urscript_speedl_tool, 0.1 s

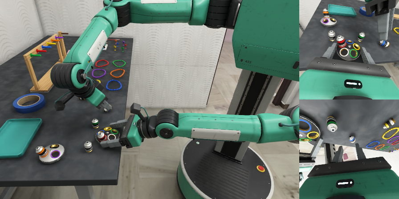R -157 406 566, 26 81 53, -75 -17 63, 41. L -118 454 453, -90 40 15, 16 -1 99, 79. Camera 471, 2 56 83, 100 -4 0

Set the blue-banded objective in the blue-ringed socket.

speedl(in_tool([-0.028, 0.036, 0.028, 0.02, -0.07, -0.75]), a=5) # right
rq_move(154) # right
speedl(in_tool([0.000, 0.000, 0.000, 0.00, 0.00, 0.00]), a=5) # left
rq_move(93) # left
